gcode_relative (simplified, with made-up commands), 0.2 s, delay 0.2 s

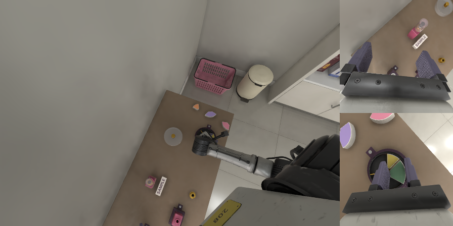R 205 -329 62, -6 -60 -80, -100 10 0, 33. L 147 207 217, 68 -30 -67, -40 -91 0, 94. Base. Head -39 69. Camera 203 -35 933, 28 -23 -93, -63 -78 0

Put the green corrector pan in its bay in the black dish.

T1 G91 G1 X-0.2 Y-0.1 Z-6.8 A0.0 B0.0 C0.0 S28.5
